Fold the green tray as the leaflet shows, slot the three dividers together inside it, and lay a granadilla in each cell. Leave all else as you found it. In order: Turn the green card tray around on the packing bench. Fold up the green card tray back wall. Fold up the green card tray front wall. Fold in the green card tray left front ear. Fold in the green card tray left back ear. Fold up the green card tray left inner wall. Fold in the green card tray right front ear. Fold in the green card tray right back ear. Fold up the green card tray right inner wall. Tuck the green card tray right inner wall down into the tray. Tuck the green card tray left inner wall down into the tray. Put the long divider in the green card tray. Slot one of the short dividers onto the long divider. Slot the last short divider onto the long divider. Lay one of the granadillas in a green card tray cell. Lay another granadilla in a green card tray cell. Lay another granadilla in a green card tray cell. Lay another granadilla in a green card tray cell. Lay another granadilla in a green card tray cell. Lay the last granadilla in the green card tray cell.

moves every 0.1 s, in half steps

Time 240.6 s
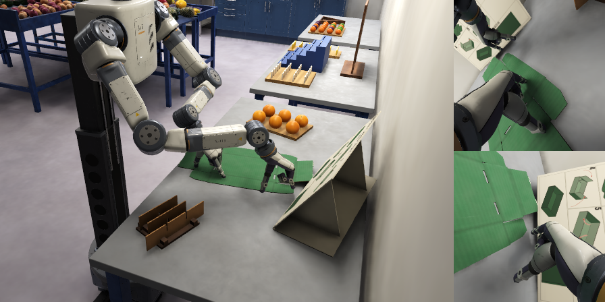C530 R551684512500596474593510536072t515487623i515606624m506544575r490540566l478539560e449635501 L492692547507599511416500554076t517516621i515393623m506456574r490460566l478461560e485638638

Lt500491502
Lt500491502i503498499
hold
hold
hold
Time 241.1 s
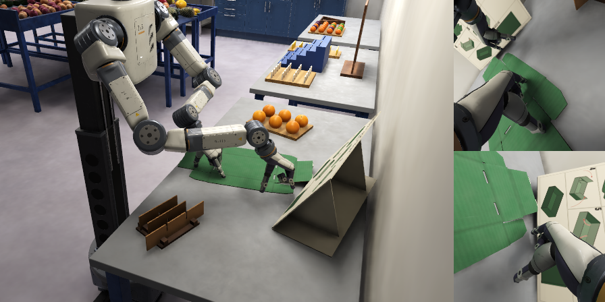C530 R551684512500596474593510536072t515487623i515606624m506544575r490540566l478539560e449635501 L492692547507599511416500554077t517516621i515392623m506456574r490460566l478461560e485638638

Lt500491502
Lt499491502
Li502499499
hold
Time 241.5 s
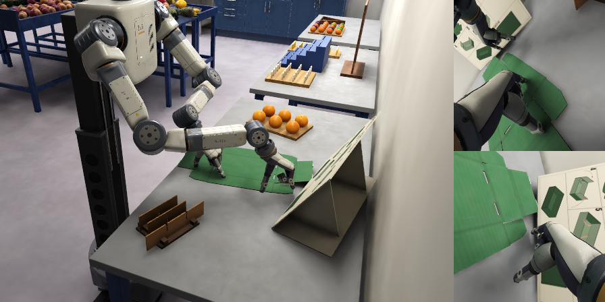C530 R551684512500596474593510536072t515487623i515606624m506544575r490540566l478539560e449635501 L492692547507599511416500554077t516516621i516392623m506456574r490460566l478461560e485638638

hold
Li502499499
hold
hold
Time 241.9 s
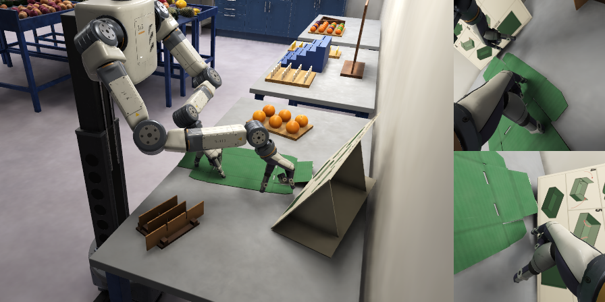C530 R551684512500596474593510536072t515487623i515606624m506544575r490540566l478539560e449635501 L492692547507599511416500554076t514515621i516392623m506456574r490460566l478461560e485638638

hold
hold
Li501498499
hold
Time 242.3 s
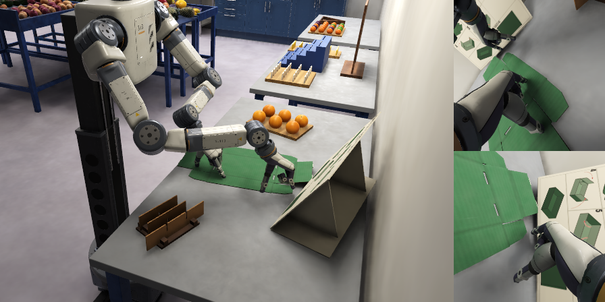C530 R551684512500596474593510536072t515487623i515606624m506544575r490540566l478539560e449635501 L492692547507599511416500554075t513515621i516392623m506456574r490460566l478461560e485638638

hold
R492502501 L500530514502502498500t503493502
R476498503 L492530521502504498500t504493502
R452492505 L481528530502506498500
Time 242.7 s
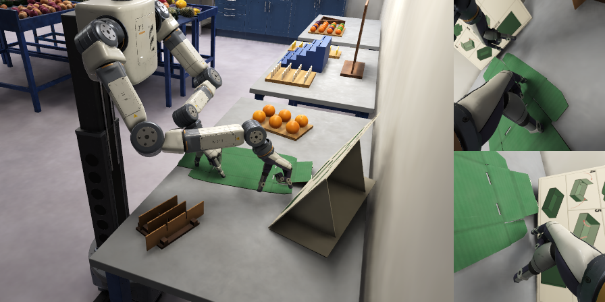C530 R548684513500596474593510536072t515487623i515606624m506544575r490540566l478539560e447636500 L491692548507599511417499556074t513513622i515391622m506456574r490460566l478461560e485638638

R436488507 L472528537502510498500t505494502e498508534
R425486511 L462526541500512498500e498508538
R423484511 L461526543500512498500e497508541
R429484510500500502500 L464526538500512498500t505495501i501500500e494510537
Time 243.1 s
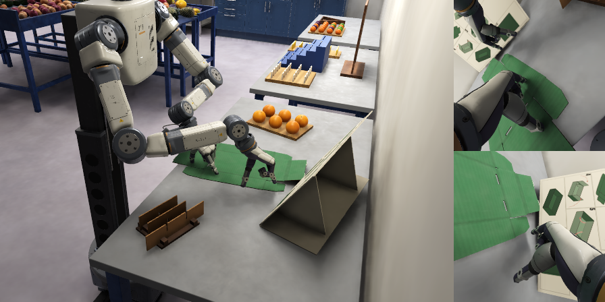C530 R533680515500596474593510536072t515487623i515606624m506544575r490540566l478539560e435639494 L485692554507599511421499561073t514512622i515391622m506456574r490460566l478461560e486639644

R436488507 L468524536500510496500t505495501e494508535
R451492508 L475524529500508496500i502501500
R464494504 L481524524500506498500
R482496502 L488524517
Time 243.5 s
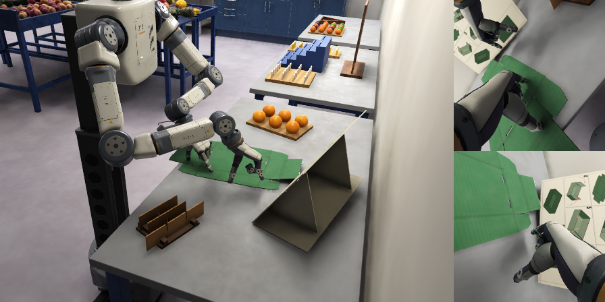C530 R523678516500596473593510536072t515487623i515606624m506544575r490540566l478539560e427639490 L481691558508599511424499565071t515510622i515392623m506456574r490460566l478461560e486639648

R494500501
hold
Li501500500
hold
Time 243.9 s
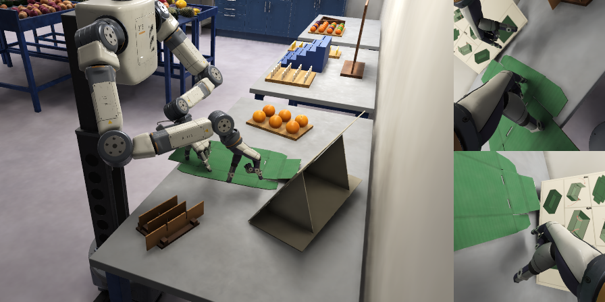C530 R523678516499596474593510536072t515487623i515606624m506544575r490540566l478539560e426639490 L480691558508599511424499565072t515511622i515392623m506456574r490460566l478461560e486639648

hold
hold
hold
hold
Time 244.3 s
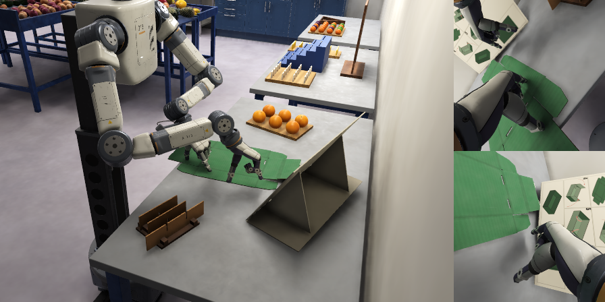C530 R523678516499596474593510536072t515487623i515606624m506544575r490540566l478539560e426639490 L480692558508599510424499565072t515512622i515393623m506456574r490460566l478461560e486639648

R502502500
Li501499499
hold
hold
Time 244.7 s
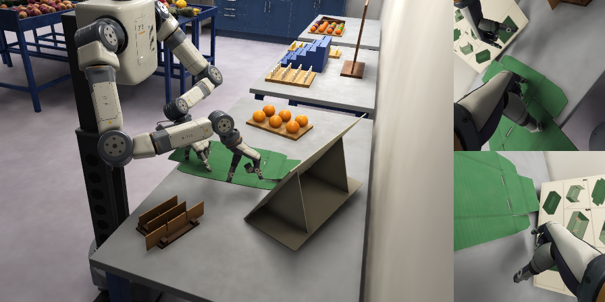C530 R523678516499596474593510536072t515487623i515606624m506544575r490540566l478539560e426639490 L480692558508599510424499565072t515512622i515393623m506456574r490460566l478461560e486639648

hold
hold
hold
hold
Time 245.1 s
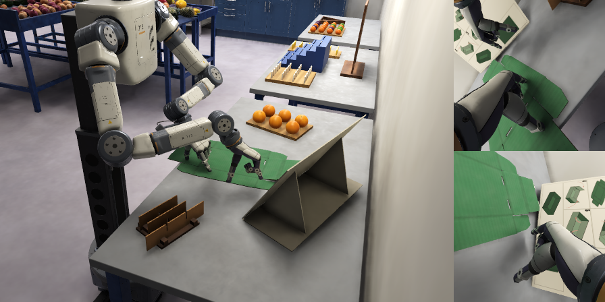C530 R523678516499596474593510536072t515487623i515606624m506544575r490540566l478539560e426639490 L480692558508599510424499565073t515512622i515393623m506456574r490460566l478461560e486639648

hold
hold
hold
hold
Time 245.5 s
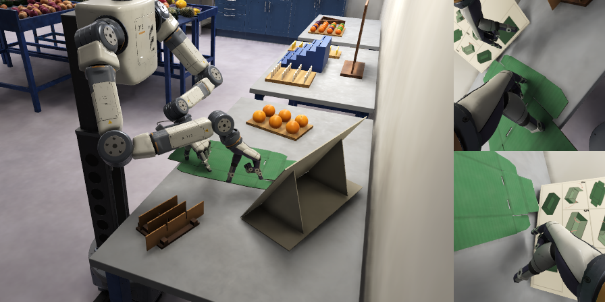C530 R523678516499596474593510536072t515487623i515606624m506544575r490540566l478539560e426639490 L480692558508599510424499565073t516512622i515393623m506456574r490460566l478461560e486639648

hold
hold
Li501499499
Li501499499
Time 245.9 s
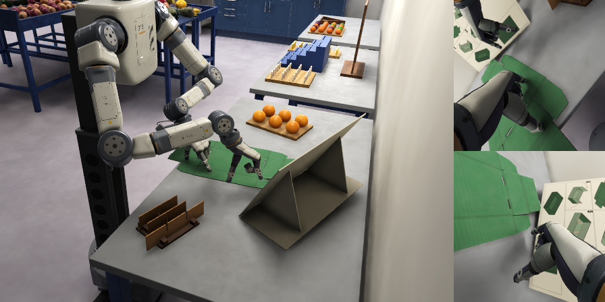C530 R523678516499596474593510536072t515487623i515606624m506544575r490540566l478539560e426639490 L480692558508599510424499565073t516512622i515392623m506456574r490460566l478461560e486639648

Li501500499
hold
hold
hold
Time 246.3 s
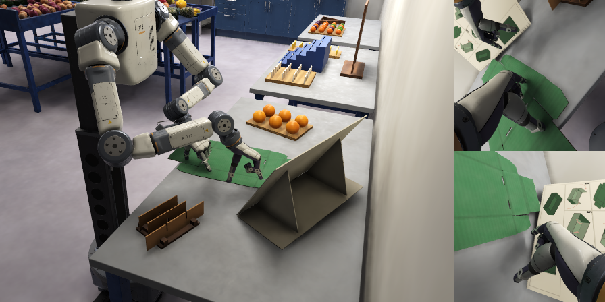C530 R523678516499596474593510536072t515487623i515606624m506544575r490540566l478539560e426639490 L480692558508599510424499565073t516512622i515392623m506456574r490460566l478461560e486639648

Li501500500
hold
Li502501500
Li502501500
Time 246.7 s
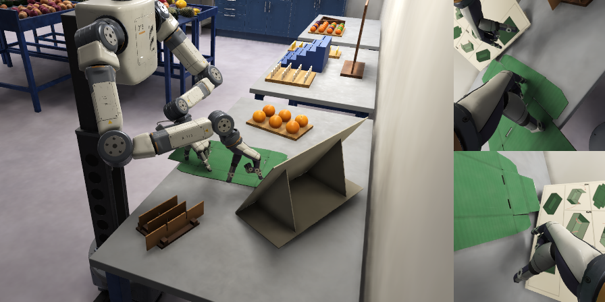C530 R523678516499596474593510536072t515487623i515606624m506544575r490540566l478539560e426639490 L480691558508599510424499565073t516512622i515393623m506456574r490460566l478461560e486639648

hold
Lt502495502
hold
Lt501494501i502499499
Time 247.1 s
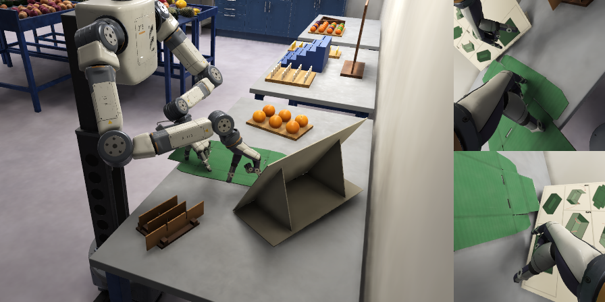C530 R523678516499596474593510536072t515487623i515606624m506544575r490540566l478539560e426639490 L480692558508599510424500565073t516513622i515394623m506456574r490460566l478461560e486639649

L501524508t501494501
hold
hold
Lt501495501
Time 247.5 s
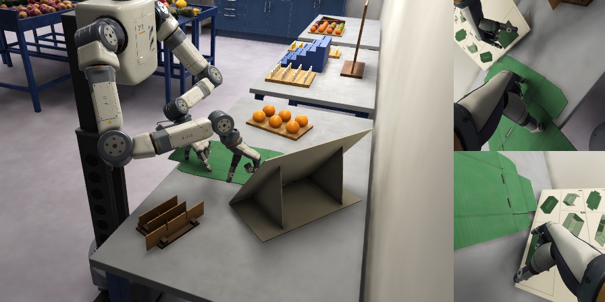C530 R523678516499596474593510536072t515487623i515606624m506544575r490540566l478539560e426639490 L480692558508599510424499565073t516512622i515392623m506456574r490460566l478461560e486639648

hold
hold
hold
hold
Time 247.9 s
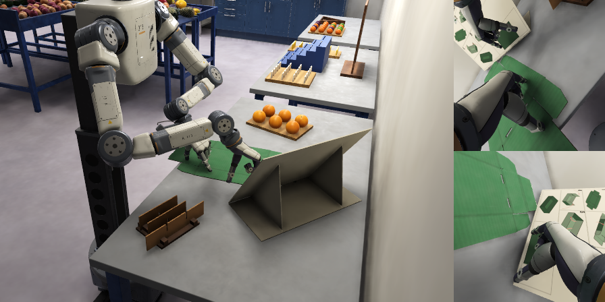C530 R523678516499596474593510536072t515487623i515606624m506544575r490540566l478539560e426639490 L480692558508599511424499565073t516512622i515392623m506456574r490460566l478461560e486639648

Li503499499
hold
hold
hold
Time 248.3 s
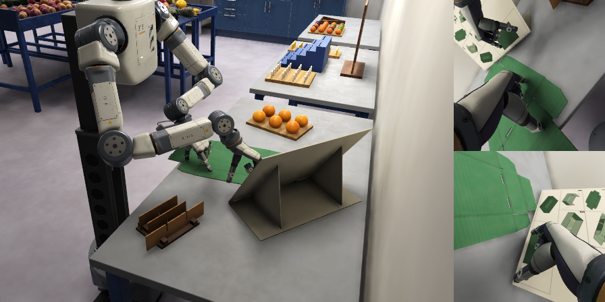C530 R523678516499596474593510536072t515487623i515606624m506544575r490540566l478539560e426639490 L480692558508599511424499565073t516512622i515392623m506456574r490460566l478461560e486639648

hold
hold
hold
hold
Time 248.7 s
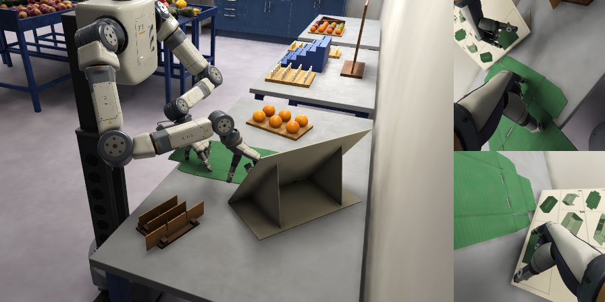C530 R523678516499596474593510536072t515487623i515606624m506544575r490540566l478539560e426639490 L480692558507599511424499564073t516512622i515392623m506456574r490460566l478461560e486639648

hold
hold
Li503500500
hold
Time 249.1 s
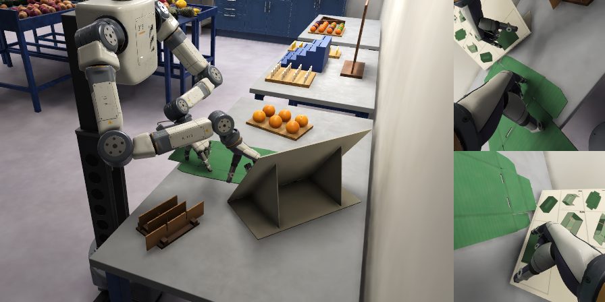C530 R523678516499596474593510536072t515487623i515606624m506544575r490540566l478539560e426639490 L480692558507599511424499564073t516512622i515392623m506456574r490460566l478461560e486639648

hold
hold
hold
hold
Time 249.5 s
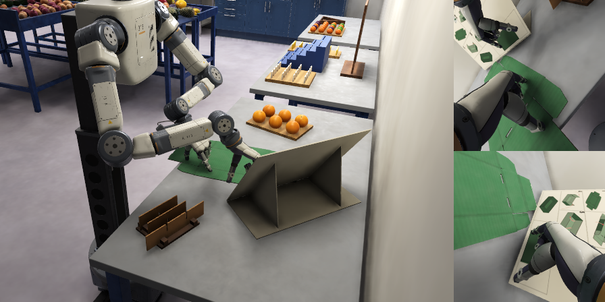C530 R523678516499596474593510536072t515487623i515606624m506544575r490540566l478539560e426639490 L480692558507599511424499564073t516512622i515392623m506456574r490460566l478461560e486639648

Lt500495501
Li504500500
hold
hold
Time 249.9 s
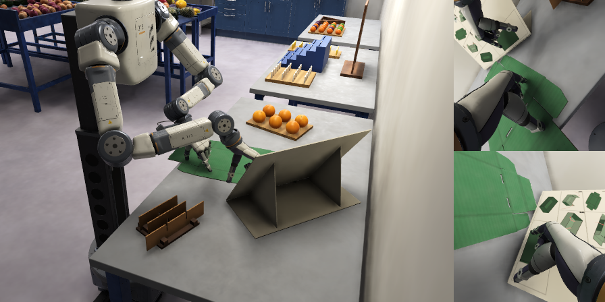C530 R523678516499596474593510536072t515487623i515606624m506544575r490540566l478539560e426639490 L480692558507599511423499564073t516512622i515392623m506456574r490460566l478461560e486639648

hold
Li503500500
hold
hold
